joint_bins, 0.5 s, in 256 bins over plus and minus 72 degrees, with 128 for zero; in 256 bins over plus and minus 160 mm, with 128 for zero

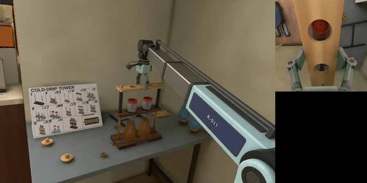R joints 9 102 174 174 0 -102 81, 830 -124 1106, 0 0 -100, 100 0 0, 75. Torso joints 673. Camera -78 466 1433, 81 -50 -32, -50 -86 9

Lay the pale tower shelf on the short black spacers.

128 128 128 128 128 128 128 232 128
